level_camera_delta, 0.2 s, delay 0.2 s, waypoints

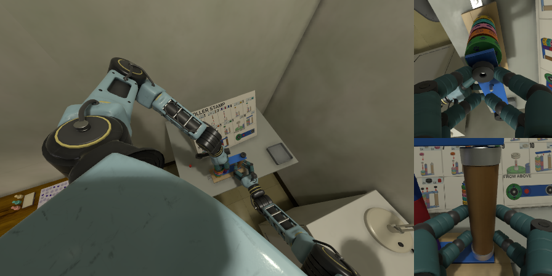R 178 716 280, -34 14 93, 94 0 35, 25, tips 19 -22 130, 19 20 130, -19 19 129, -19 -20 130. L 76 603 243, 32 95 2, -5 0 100, 22, tips 18 19 131, 19 -19 131, -19 -10 128, -19 10 128. Base. Head 39 58. Camera 787, 0 85 53, 100 0 0

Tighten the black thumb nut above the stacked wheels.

R500500500500500500486t500516495i500469484m500474488r500528486 L493500487499621500485t501495498i499505498m500496501r500504502 E499500
